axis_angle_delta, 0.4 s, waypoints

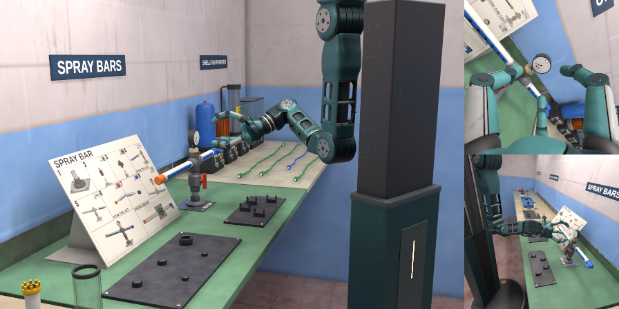R 477 117 257, 82 54 -18, 55 -67 50, 72, tips 0 -44 152, 38 22 153, -38 22 152. Base. Camera -782 1040 504, 77 -60 -20, -62 -79 -1

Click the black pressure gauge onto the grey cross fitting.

position: -0.9 -0.7 0.2; rotation: 0.68 -0.62 0.39 0.1; gripper: 7.2; thumb: 0.0 0.0 0.0; index: 0.0 0.0 0.0; middle: -0.1 0.0 0.0
base: 0.0 0.0 0.0
